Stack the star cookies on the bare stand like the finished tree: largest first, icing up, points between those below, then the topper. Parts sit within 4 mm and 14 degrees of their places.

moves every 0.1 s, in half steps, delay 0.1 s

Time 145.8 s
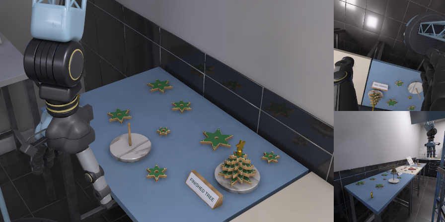C534 R454660424500600500423500563152t500408676i530590678m500590678r470590678e460489479

hold
Ri500503499r500503499
Ri500513494r500513494
Ri500520490r500520490
Ri500527483r500527483
Ri500521485r500521485
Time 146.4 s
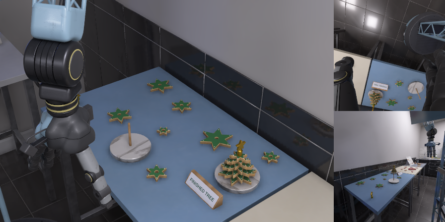C534 R454660424500600500422500563152t500407676i530610668m500590678r470610668e460489479

Ri500514489r500514489
Ri500507494r500507494
hold
hold
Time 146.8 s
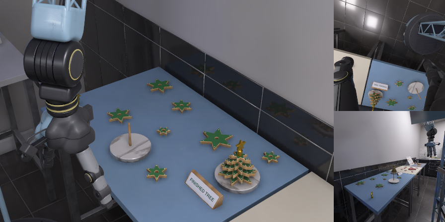C534 R454660424500600500422500563152t500407676i530624657m500590678r470624657e460489479

R502500504500496500500t500504500m500497500
R506498510500488500500t500507500m500493500
R512498519500478500500t500510500m500490500
R517498526500468500500t500510499m500490499
R522498533500460500500t500509499m500490499
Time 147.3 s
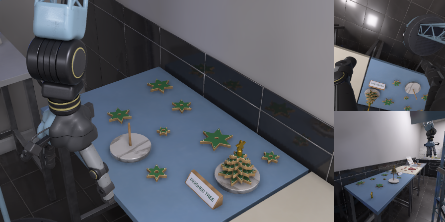C534 R456660427500600501416500554141t500416676i530625657m500581679r470625657e459488481

R529496542500452500500t500508500m500490500
R534496549500442500500t500507500m500490500
R538496558500432500500t500506500m500489500
R541496562500426500500t500507500m500489500
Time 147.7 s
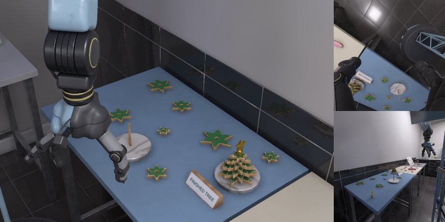C534 R462659436500600500402500519119t500426676i530625657m500568678r470625657e458484484

R542496563500426500500t500507500m500489500
R541496562500426500500t500508499m500489500
R542496560500426500500t500509499m500489500
R542496563500426500500t500509500m500489498
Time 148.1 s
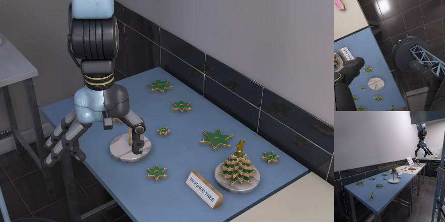C534 R471658449500600500406500465097t500434676i530625657m500554678r470625657e458481489

R542496563500426500500t500509500m500489492
R541496562502426501500t500509500m500493494
R541496562502426501500t500509500m500496494
R542496560500426500500t500509499m500498496
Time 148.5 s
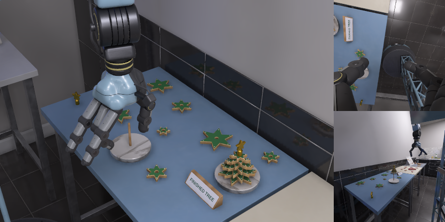C534 R479658462499600500438499422074t500444676i530625657m500542671r470625657e459479496

R543496561501426498500t500510494
R543496561500426500500t500511490m500499498
R542496563500426500500t500505501i500498502m500493498r500498502
R542496563500426500500t500501499i500501500m500500499r500501500
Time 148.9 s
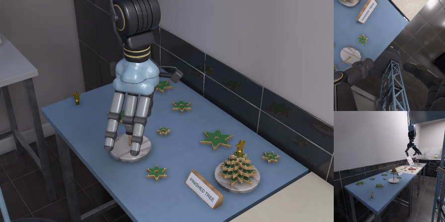C534 R488657474500600499488499401059t500456670i530625657m500539668r470625657e461478502

R541496562502428501500t500502496m500501500
R540496559502428501500t500505497i500497502m500495499r500497502
R541496562500426500500t500500497i500499500m500502501r500499500
R542496563501426498500t500499498i500502498r500502498
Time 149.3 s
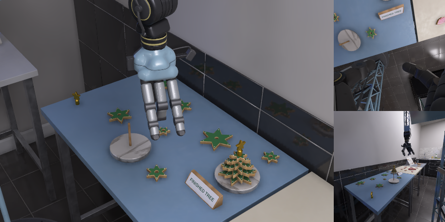C534 R497656487500600500540500408053t500459668i530621660m500536667r470621660e462478508

R542496563500426500500i500503497m500504501r500503497e505502512
R542496560500426500500t500499498e505504512
R542496560500426500500i500503497r500503497e506504515
R541496562502426501500i500503497r500503497e507506516
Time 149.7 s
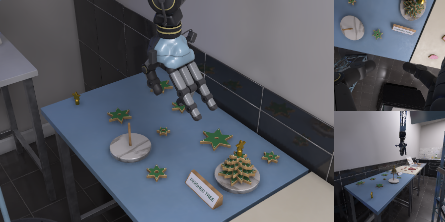C534 R506655500500600499582500443057t500459666i530619662m500539668r470619662e463479512

R542496563500426500500i500506495r500506495e508508514
R541496562500426500500e507508511
R543496561500426500500i500505496r500505496e509510508
R542496560502426501500i500503497r500503497e509512505
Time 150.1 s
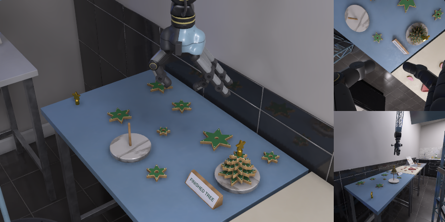C534 R514655513500600499600500494058t500458665i530623659m500539668r470623659e465481515

R543496561502428501500e510514503
R541496562500428500500e511516501
R541496562501426498500e513516498
R541496562501426498500e514520496
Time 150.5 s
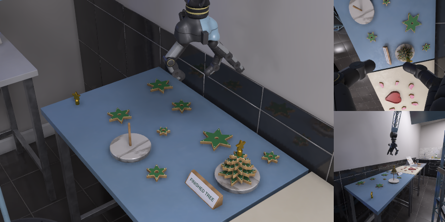C534 R523654526500600499589500546057t500458665i530625657m500539668r470625657e468484515

R542496560500426500500
R543496561500426500500
R542496563500426500500
R541498562500426500500
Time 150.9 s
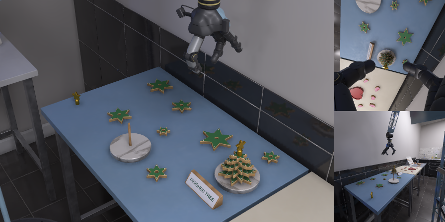C534 R532653539500600499552500585058t500458665i530625657m500539668r470625657e471489515

R542496563500426500500
R538496558502432501500
R535496552502438501500
R529498542501448498500
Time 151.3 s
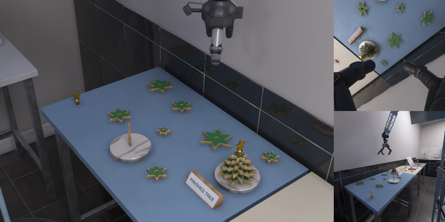C534 R539652550500600500509501600058t500458665i530625657m500539668r470625657e474494514

R524498534501456498500
R518498529501466498500
R514498520500476500500
R508500514500486500500
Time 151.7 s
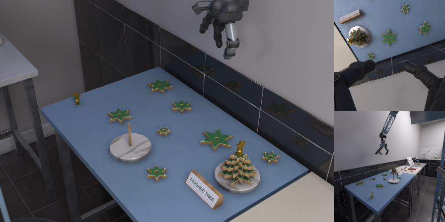C534 R545652558500600500475500597058t500458665i530625657m500539668r470625657e476500514

hold
hold
hold
hold
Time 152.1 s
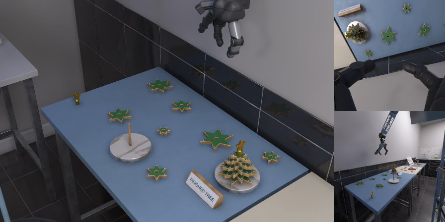C534 R546652560500600500469500595058t500458665i530625657m500539668r470625657e477501515

R500504500
R500512500e499514493
R500522500e499524493
R498530499e498532496
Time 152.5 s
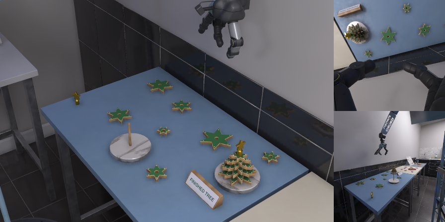C534 R546654560500600500470500595058t500458665i530625657m500539668r470625657e477504514

R499534502e498536499
R499544502e500544500
R500552500e503548502
R500552500e503548502
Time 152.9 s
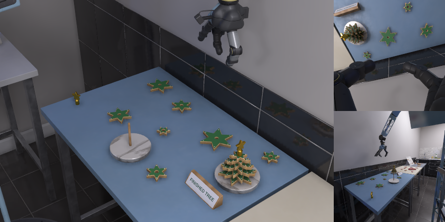C534 R546660560500600500470500595058t500458665i530625657m500539668r470625657e477510514

R500546500e502544501
R500538500e498540499
R500542500e500542500
R500540500e500540500
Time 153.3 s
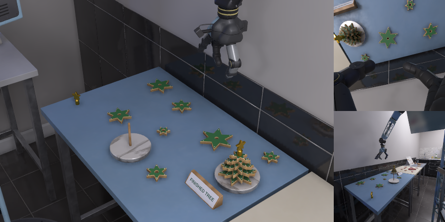C534 R546671560500600500470500595058t500458665i530625657m500539668r470625657e478519514

R500540500e500538500
R500536500e498538499
R498542499e500542500
R500542500e500542500
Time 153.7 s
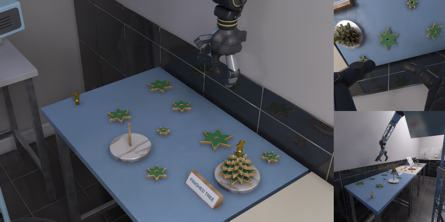C534 R546680559500600500470500595058t500458665i530625657m500539668r470625657e478530514

R499540502e500540500
R499538502e500540500
R498540499e500540500
R500540500e500540500
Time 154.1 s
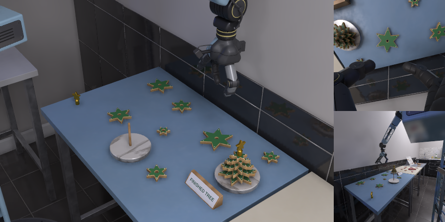C534 R546689560500600500470500595058t500458665i530625657m500539668r470625657e478538514

R500540500e500540500
R500538500e500540500
R500538500e498538499
R500538500e498538499
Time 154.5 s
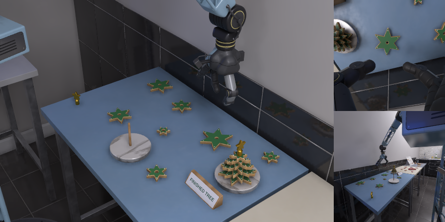C534 R546697560500600500470500595058t500458665i530625657m500539668r470625657e478547514

R500542500e500540500
R500540500e500540500
R500536500e498538499
R500540500e498540499
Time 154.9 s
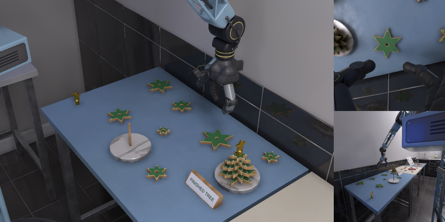C534 R546705560500600500470500595058t500458665i530625657m500539668r470625657e478555514

R498542499e500542500
R499542502e500542500
R499540502e500540500
R500538500e500538500
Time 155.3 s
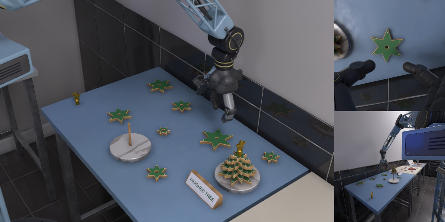C534 R546714560500600500470500595058t500458665i530625657m500539668r470625657e478564514

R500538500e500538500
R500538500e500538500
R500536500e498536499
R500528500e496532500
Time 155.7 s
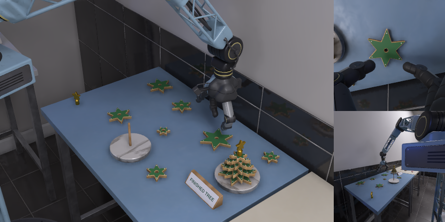C534 R546722560500600500470500595058t500458665i530625657m500539668r470625657e478572514

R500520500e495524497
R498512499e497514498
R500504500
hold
